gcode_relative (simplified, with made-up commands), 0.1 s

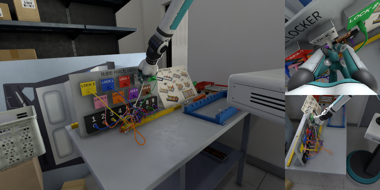R 681 295 241, 66 15 -74, -64 -40 -66, 26, tips 0 17 122, 9 2 146, -15 -21 74, 13 -14 97, -9 2 146. Base. Camera -130 504 386, 94 -23 -27, -26 -96 -7

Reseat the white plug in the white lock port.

G91 G1 X2.4 Y1.0 Z1.3 A0.0 B0.0 C0.0 S32.3
M100 (index) -2.1 -0.6 -1.2
M100 (little) 1.3 -0.2 -1.1
